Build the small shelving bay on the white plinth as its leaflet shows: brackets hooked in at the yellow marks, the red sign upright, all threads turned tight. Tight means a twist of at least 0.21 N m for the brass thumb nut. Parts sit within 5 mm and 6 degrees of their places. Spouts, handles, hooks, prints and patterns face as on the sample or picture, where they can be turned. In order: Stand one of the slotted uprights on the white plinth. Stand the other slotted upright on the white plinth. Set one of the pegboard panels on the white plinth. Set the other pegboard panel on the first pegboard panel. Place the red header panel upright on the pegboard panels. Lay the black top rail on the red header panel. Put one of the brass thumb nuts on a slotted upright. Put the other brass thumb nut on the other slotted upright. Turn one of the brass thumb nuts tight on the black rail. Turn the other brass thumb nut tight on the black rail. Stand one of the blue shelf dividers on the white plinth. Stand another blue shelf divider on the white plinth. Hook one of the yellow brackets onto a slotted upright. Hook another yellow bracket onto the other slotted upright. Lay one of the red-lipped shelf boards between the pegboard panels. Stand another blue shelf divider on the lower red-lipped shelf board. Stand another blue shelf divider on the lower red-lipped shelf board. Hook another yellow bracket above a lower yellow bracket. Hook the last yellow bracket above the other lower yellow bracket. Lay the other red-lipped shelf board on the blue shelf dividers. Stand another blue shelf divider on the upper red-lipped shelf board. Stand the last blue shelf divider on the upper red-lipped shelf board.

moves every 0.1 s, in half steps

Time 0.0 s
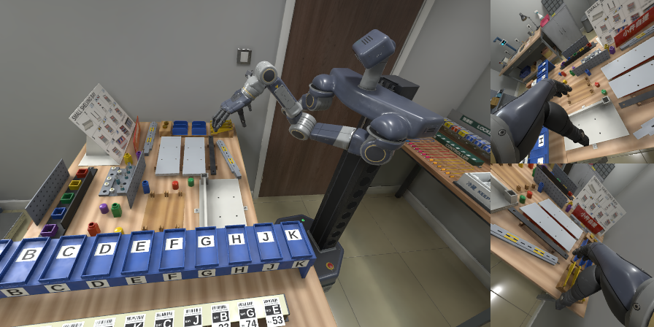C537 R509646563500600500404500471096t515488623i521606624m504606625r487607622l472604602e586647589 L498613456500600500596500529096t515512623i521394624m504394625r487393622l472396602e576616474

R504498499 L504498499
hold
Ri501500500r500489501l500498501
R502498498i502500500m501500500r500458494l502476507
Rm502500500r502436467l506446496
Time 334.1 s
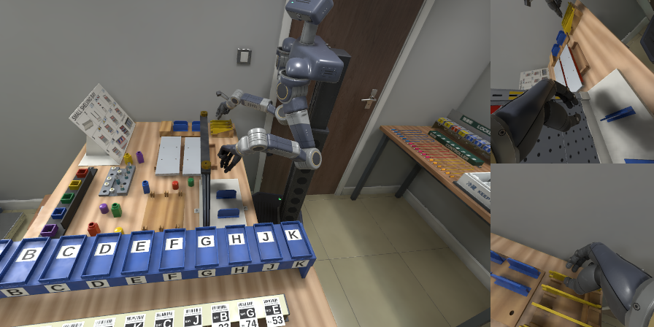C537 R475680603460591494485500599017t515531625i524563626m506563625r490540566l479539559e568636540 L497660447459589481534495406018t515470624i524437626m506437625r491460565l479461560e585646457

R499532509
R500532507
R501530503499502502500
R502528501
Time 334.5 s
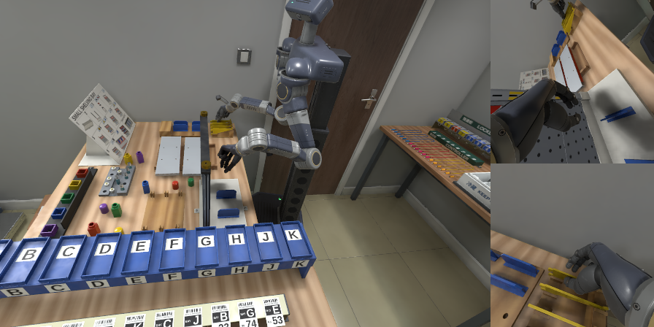C537 R475687604460591494485500599017t515531625i524563626m506563625r490540566l479539559e568638541 L497660448459589481534495406018t515470624i524437626m506437625r491460565l479461560e585646457

R503520502
R503508502
hold
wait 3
R501500503
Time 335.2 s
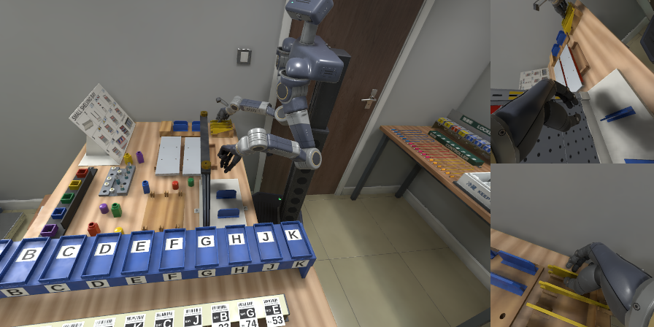C537 R475689604459591494486500599017t515531625i524563626m506563625r490540566l479539559e569638542 L497660447459589481534495406018t515470624i524437626m506437625r491460565l479461560e585646457

R500500504
hold
hold
hold
Rt500507500i500494500m500495500
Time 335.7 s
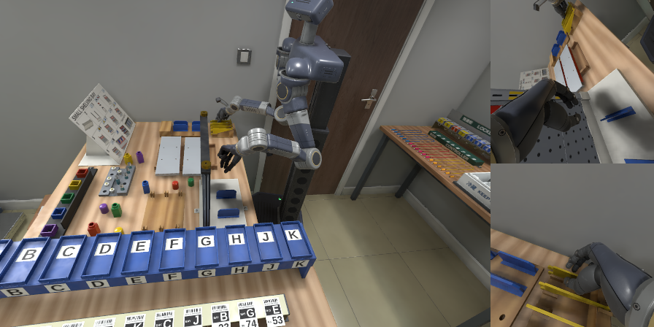C537 R475690604459591494486500599016t515531625i524563626m506563625r490540566l479539559e568638542 L497660447459589481534495406018t515470624i524437626m506437625r491460565l479461560e585646457

hold
Rt500507500i500494500
Rt501501499i499494500m500495500
Ri500494500m500495500
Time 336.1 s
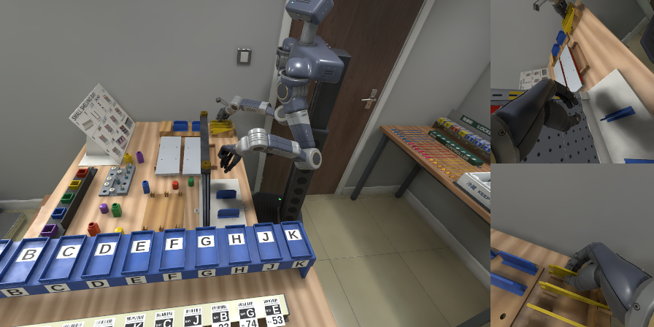C537 R475689604459591494486500599006t515535625i524555626m506556625r490540566l479539559e568638542 L497660447459589481534495406018t515470624i524437626m506437625r491460565l479461560e585646457

Ri500494499
R502500501i500496499m500495500
R502500497t501509498i499497499m500498499r500500499
R503500495t502519494i498493497m500494496r500500497l500500498
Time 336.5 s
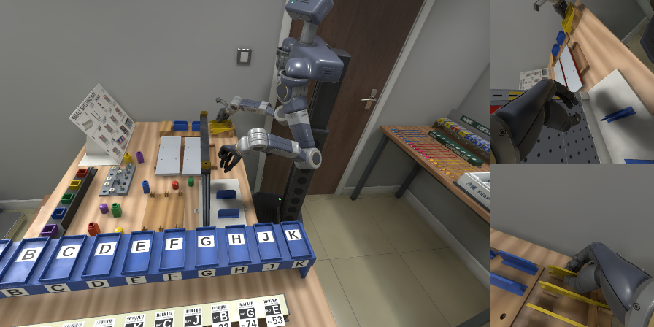C537 R475690604459591494486500599001t515536624i524551626m506552625r490540566l479539559e568638542 L497660448459589481534495406018t515470624i524437626m506437625r491460565l479461560e585646457

Rt503528488i496488494m499491493
R503498499t503527488i496486493m499489493r500500497l501500497
Ri496485493r500500497
Rr500500497l501501498
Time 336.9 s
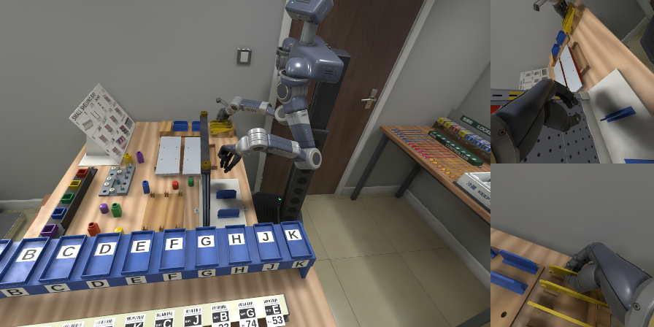C537 R475690603459591494486500599000t515538624i526550625m505552624r490540562l479539556e569638541 L497660447459589481534495406018t515470624i524437626m506437625r491460565l479461560e585646457

Rl502498501
Ri494489495
Ri493489495
Rl502498502
hold
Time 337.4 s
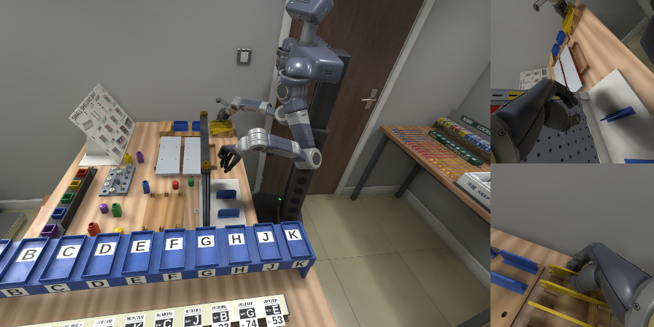C537 R475690603459591494486500599000t515538624i524551625m505552624r490540561l481537558e569638541 L497660447459589481534495406018t515470624i524437626m506437625r491460565l479461560e585646457

Rl502498502
hold
hold
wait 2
R501488503
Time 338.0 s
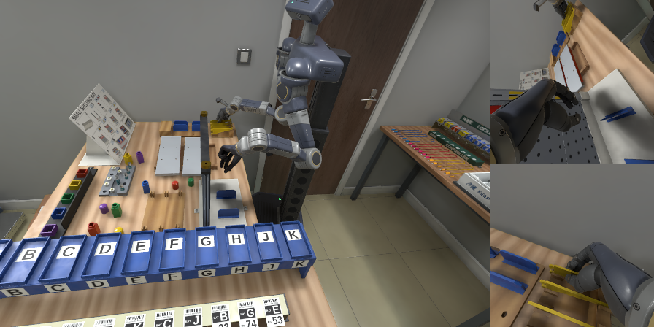C537 R475689603459591494486500599000t514538624i523552625m505552624r490540561l481535559e569638541 L497660447459589481534495406018t515470624i524437626m506437625r491460565l479461560e585646457

R500472504
R501452503
R503436502
R503424502
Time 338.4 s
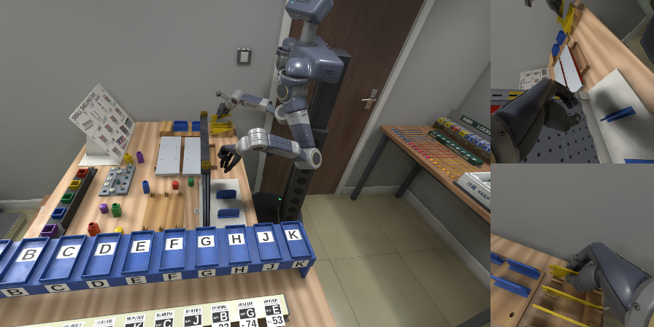C537 R475678603459591494486500599000t514538624i523552625m505552624r490540561l481535559e568636539 L497660447459589481534495406018t515470624i524437626m506437625r491460565l479461560e585646457

R502418504
R501416503
R502420497 L502496504
R512440468500504500500 L501486505499498502500
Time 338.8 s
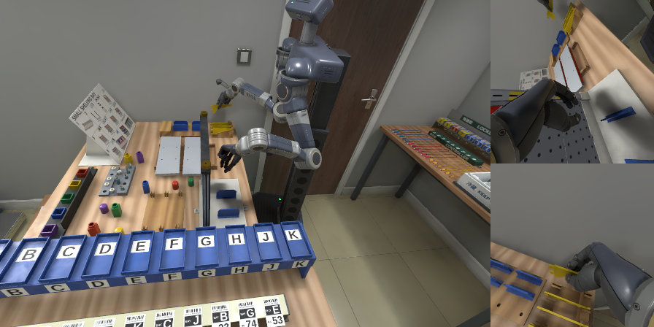C537 R475661602459591495486500599000t514538624i523552625m505552624r490540561l481535559e563631535 L497659448459589481534495406018t515470624i524437626m506437625r491460565l479461560e585646457

R519464435501508498500 L500476504499498506500
R526482415503512499500 L500466504499496509500
R529494417503514499500 L500462504498494511500
R524500438501514498500 L499464506497496510500
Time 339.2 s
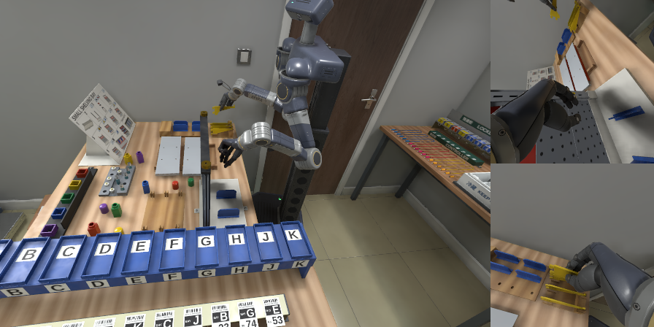C537 R480657585460592500495498600000t514538624i523552625m505552624r490540561l481535559e574625531 L496652448454586478537496407018t515470624i524437626m506437625r491460565l479461560e585646457

R516504463501512498500 L499468506498496508500
R509504484501506498500 L499480506
hold
hold
hold
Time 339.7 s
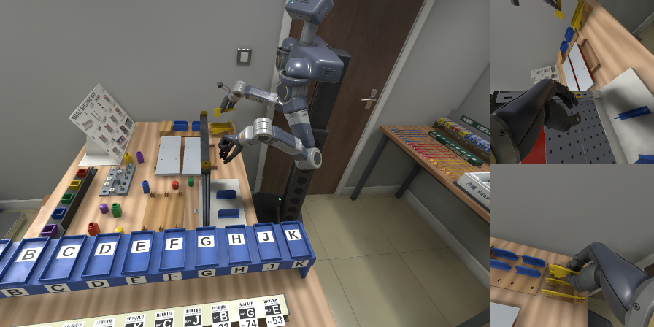C537 R482658582461592502499498600000t514538624i523552625m505552624r490540561l481535559e577624531 L495649449452585477539497408018t515470624i524437626m506437625r491460565l479461560e585645456

B500502502
B499508506
R502498501 B497516513
B495525521
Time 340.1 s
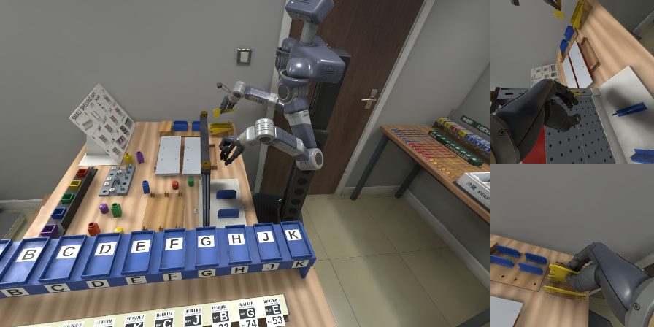C537 R481658577461592501497498600000t514538624i523552625m505552624r490540561l481535559e577624527 L497649445453585476540496409018t515470624i524437626m506437625r491460565l479461560e587645453

B493533528
B492540533
B490546538
B489551543
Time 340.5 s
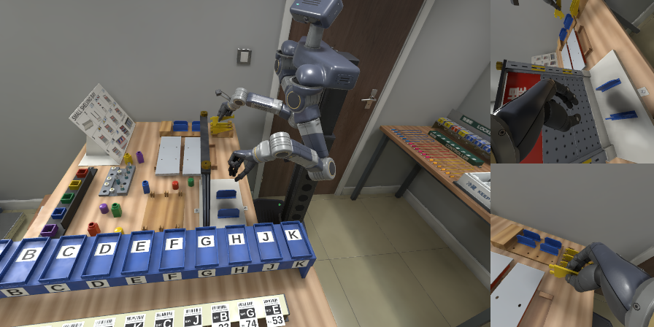C537 R480658549461592497488498599000t514538624i523552625m505552624r490540561l481535559e581624510 L509649419455585472549497413018t515470624i524437626m506437625r491460565l479461560e598645437

B488555546
B487557549
B487559550
B487560551
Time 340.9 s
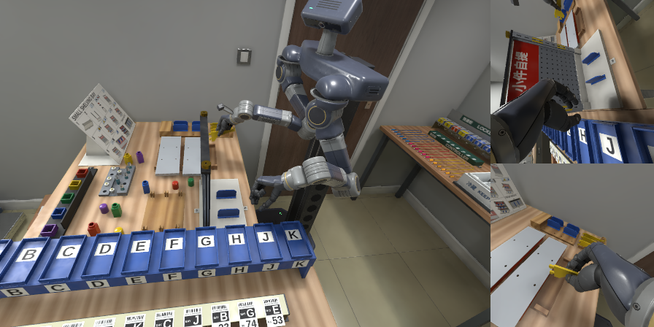C537 R484658509462592492473498596000t514538624i523552625m505552624r490540561l481535559e589624485 L532649384460585465561497421018t515470624i524437626m506437625r491460565l479461560e617645415

B487560550
B487558549
B488555546
B489550543
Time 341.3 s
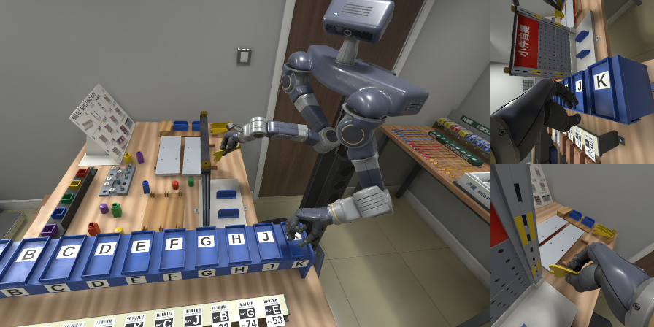C537 R494658468464592486459498591000t514538624i523552625m505552624r490540561l481535559e601624461 L560649352466585460572497431018t515470624i524437626m506437625r491460565l479461560e639645396

B490545538
B492539533
B494532527
B495524521
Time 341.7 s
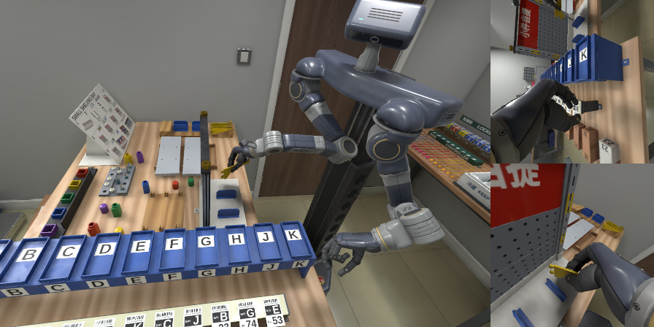C537 R505658442465592483450497587000t514538624i523552625m505552624r490540561l481535559e612624445 L582649334470585457579497439018t515470624i524437626m506437625r491460565l479461560e656645385

B497516514
B499508507
hold
hold
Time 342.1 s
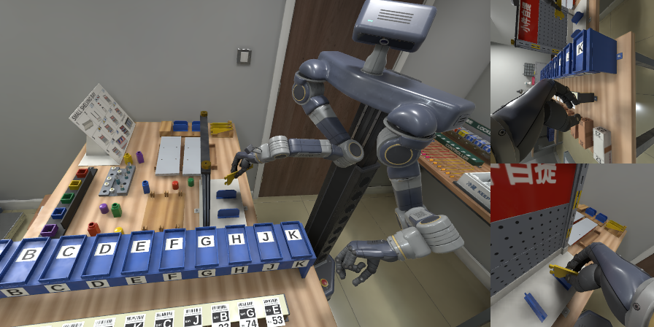C537 R507658436466592481448498585000t514538624i523552625m505552624r490540561l481535559e615624442 L588649329471585456581497441018t515470624i524437626m506437625r491460565l479461560e661645383

hold
hold
hold
hold
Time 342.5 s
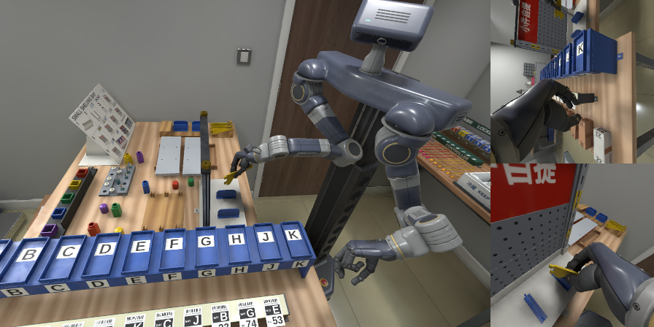C537 R507658436466592481448498585000t514538624i523552625m505552624r490540561l481535559e615624442 L588649329471585456581497441018t515470624i524437626m506437625r491460565l479461560e660645383

hold
hold
hold
R503500485500506500500
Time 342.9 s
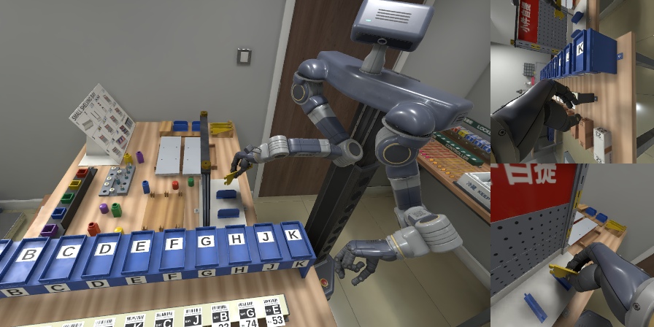C537 R507658436466592481448498585000t514538624i523552625m505552624r490540561l481535559e615624442 L587649329471585456581497441018t515470624i524437626m506437625r491460565l479461560e660645383

R507500462501512502500
R507500439502518504500
R508500420502522504500
R506500408501524502500e463472454
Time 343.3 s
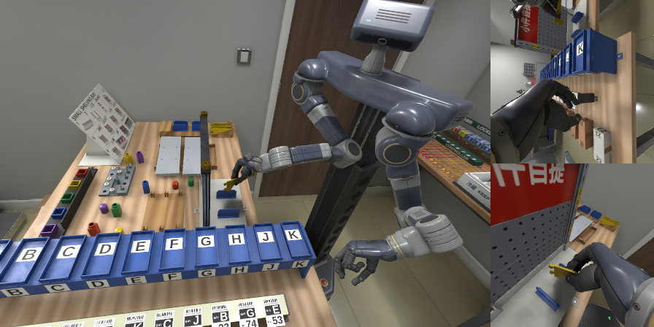C537 R508658423462592487459496591000t514538624i523552625m505552624r490540561l481535559e611622437 L588649329471585456581497441018t515470624i524437626m506437625r491460565l479461560e660645383

R506500403498526501500e453464448
R506500403496526502500e447462449
R506500403495522503500e443464454
R506498408492520502500e441464459
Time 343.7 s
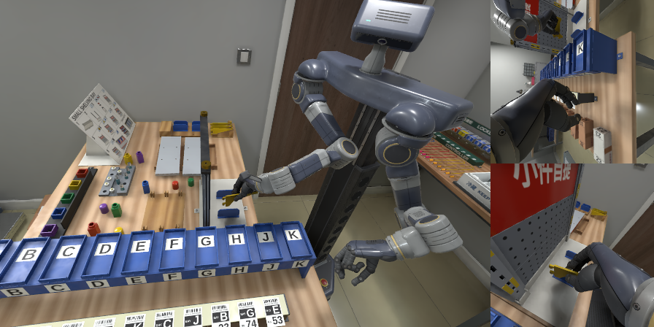C537 R509658402459591494477496597000t514538624i523552625m505552624r490540561l481535559e599614426 L587649329471585456581497441018t515470624i524437626m506437625r491460565l479461560e660645383

R505498417492516502500e440464465
R497500440494510501500
R491502464496506500500
R483506482
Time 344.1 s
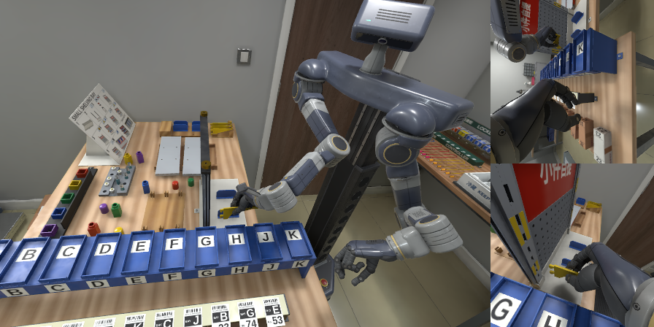C537 R508658388457590494487500599000t514538624i523552625m505552624r490540561l481535559e588608420 L587649329471585456581497441018t515470624i524437626m506437625r491460565l479461560e660645383

R478510494
R478510498
R481508499
R488504500
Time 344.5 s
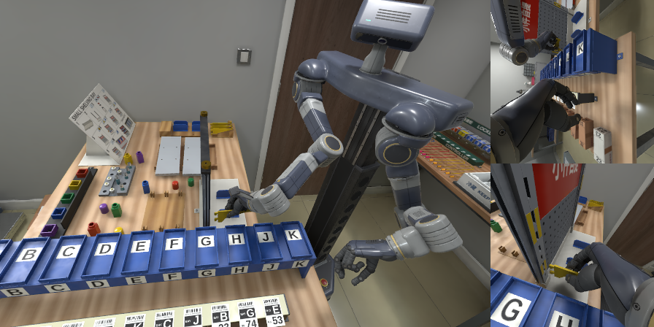C537 R504660386457590494487500599000t514538624i523552625m505552624r490540561l481535559e582608419 L587649329471585456581497441018t515470624i524437626m506437625r491460565l479461560e660645383

hold
hold
hold
R496498502501500502500
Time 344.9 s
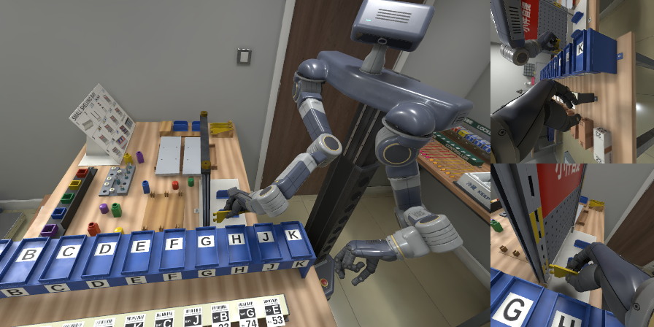C537 R503661386457590494486500599000t514538624i523552625m505552624r490540561l481535559e581608419 L588649329471585456581497441018t515470624i524437626m506437625r491460565l479461560e660645383

R491498500502498504500
R488500500502498504500
R490500499502500504500
R491498500501500502500
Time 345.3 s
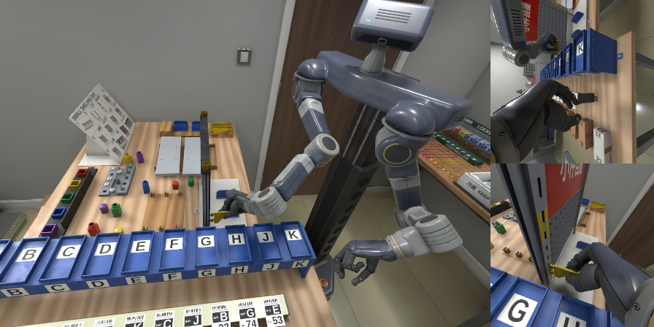C537 R501661385455589495486498599000t514538624i523552625m505552624r490540561l481535559e578609419 L587649329471585456581497441018t515470624i524437626m506437625r491460565l479461560e660645383

R489498501
R487498501
R485498501
R485498501
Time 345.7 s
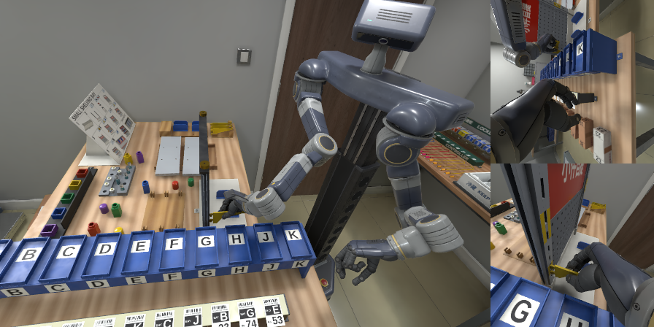C537 R500661385455589495486498599000t513539624i523552625m505552624r490540561l481535559e576608419 L588649329471585456581497441018t515470624i524437626m506437625r491460565l479461560e660645383

hold
hold
hold
R495500503
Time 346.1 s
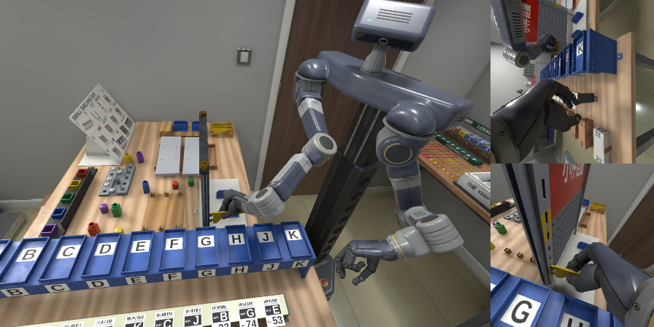C537 R500661385455589495486498599000t512539623i523552625m505552624r490540561l481535559e576608419 L588649330471585456581497441018t515470624i524437626m506437625r491460565l479461560e660645383

R500500504499500503500
R505500504
R509500504
hold
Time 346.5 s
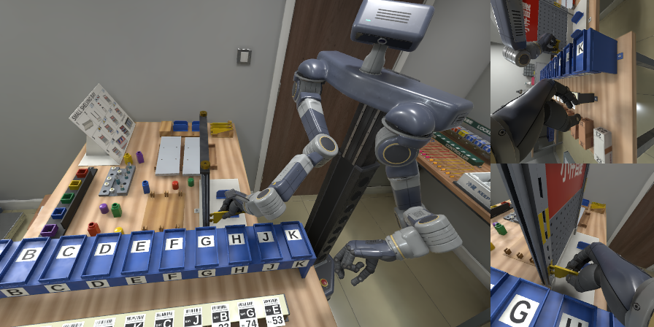C537 R500661385455589495486498599000t513539624i523552625m505552624r490540561l481535559e578609419 L587649329471585456581497441018t515470624i524437626m506437625r491460565l479461560e660645383

hold
hold
hold
hold
R508500507498502501500
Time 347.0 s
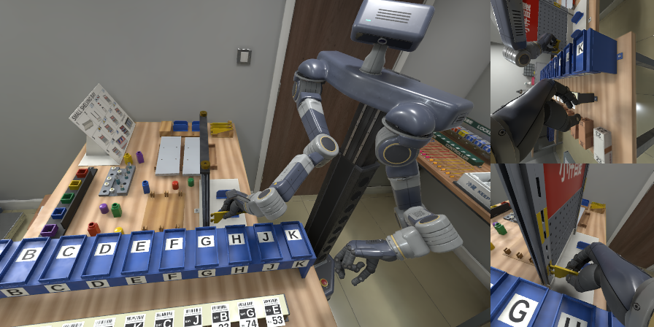C537 R501661385454589495486498599000t513539624i523552625m505552624r490540561l481535559e579609419 L588649329471585456581497441018t515470624i524437626m506437625r491460565l479461560e660645383

R513500511
R512500509498502501500
Re505494497
hold
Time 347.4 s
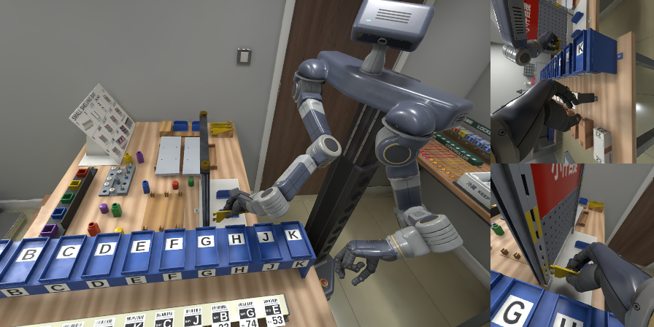C537 R503661387454589495487499599000t513539624i523552625m505552624r490540561l481535559e581610420 L588649329471585456581497441018t515470624i524437626m506437625r491460565l479461560e660645383

R499498503
hold
hold
R496498502
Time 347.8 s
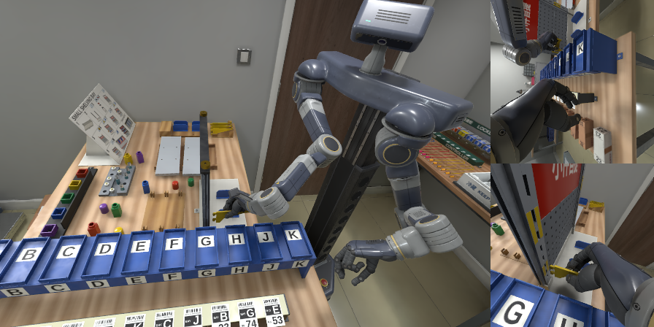C537 R503661386454589495487499599000t513539624i523552625m505552624r490540561l481535559e581609419 L587649329471585456581497441018t515470624i524437626m506437625r491460565l479461560e661645383

R491498500501500502500
R488498500
R489498501
R489498501
